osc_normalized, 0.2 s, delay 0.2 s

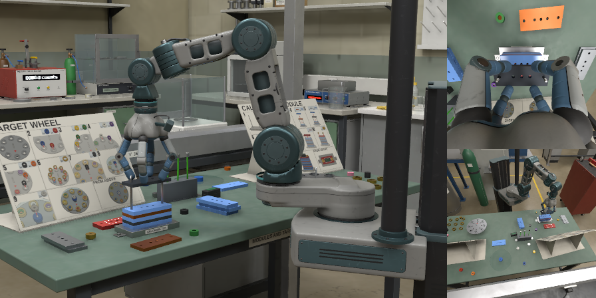R 560 68 1007, 0 0 -100, 97 25 0, 59, tips 0 -39 157, 39 0 157, 0 39 157, -39 0 157. Base. Camera -112 1550 1342, 30 -94 -16, -95 -30 1

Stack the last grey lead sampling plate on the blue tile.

[-0.001, 0.001, -0.127, 0.000, 0.000, 0.000, 0.44, 0.000, 0.000, 0.000, 0.000, 0.000, 0.000, 0.000, 0.000, 0.000, 0.000, 0.000, 0.000, 0.000, 0.000, 0.000]
